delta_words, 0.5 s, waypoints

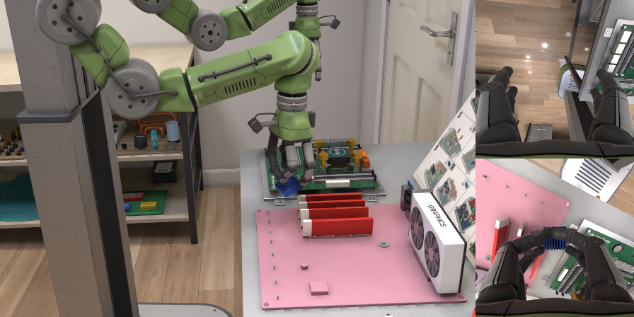R 81 510 1041, -6 100 -3, -42 0 91, 0, tips 19 -9 140, 18 2 137, -18 25 146, -18 -26 146. L 173 420 1534, 0 100 0, 6 0 -100, 126, tips 18 74 147, 18 -74 147, -18 -74 147, -18 74 147. Base. Camera 588, -2 41 91, 100 4 0

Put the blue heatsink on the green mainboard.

R right 0 open 1t500501498i500499498m500470487r500530487 L right 0 B500500500
